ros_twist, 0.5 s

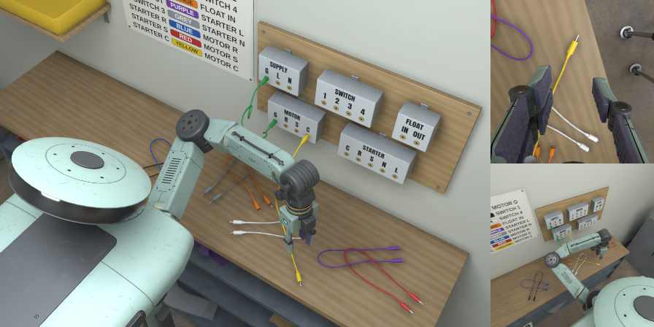R 497 -267 167, -4 -7 -100, -94 35 1, 42. Base. Camera -202 -593 1410, 52 37 -77, 56 -83 -1

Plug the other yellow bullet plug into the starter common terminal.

twist: {linear: {x: 0.005, y: -0.013, z: -0.148}, angular: {x: -0.06, y: 0.02, z: -0.67}}
gripper: {position: 0.042}
cmd_vel: {linear: {x: 0.000, y: 0.000}, angular: {z: 0.000}}
